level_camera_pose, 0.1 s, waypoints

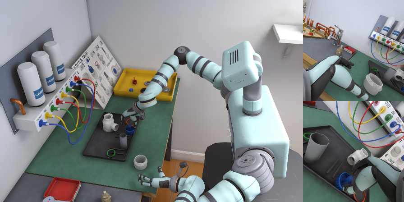R -115 940 1056, 0 100 0, -95 0 31, 38, tips 13 12 105, 18 65 106, 4 61 106. L -9 940 756, -44 32 84, 88 0 47, 80, tips 13 7 104, 18 -86 105, 3 -86 105. Base. Camera 991, 0 60 80, 100 0 0
R471735514500600500405500531038t500500500i500500500m500500500 L498735439456532584588500547080t500500500i500500500m500500500 B500500500

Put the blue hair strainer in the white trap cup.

R471735514499600501405499530023t500507500i500491500m499490500 Lm500501500 B499500500
